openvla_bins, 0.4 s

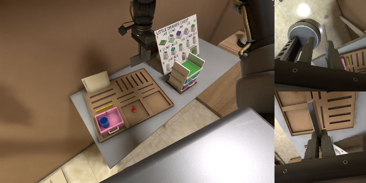R 22 -169 584, -1 61 79, -53 -67 51, 7. L -496 116 282, 0 61 80, 9 -79 60, 26. Base. Camera 641, 0 -61 -79

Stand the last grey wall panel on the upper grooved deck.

197 100 149 128 124 123 0 128 128 128 128 128 128 60 128 128 128
